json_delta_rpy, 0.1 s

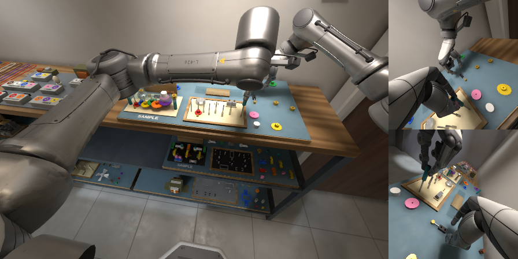R 747 -157 927, 0 0 -100, -1 100 0, 12, tips 15 31 134, 16 71 135, 7 47 80, -11 43 71. L 601 -89 985, 0 0 -100, -98 18 0, 1, tips 16 -38 134, 17 -61 135, 7 -48 68, -11 -47 60. Base. Camera 135 12 1296, 67 11 -74, 16 -99 0

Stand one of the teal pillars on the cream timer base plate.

{"left": {"position": {"x": -0.1, "y": -0.1, "z": -9.0}, "grip": 0.00}}
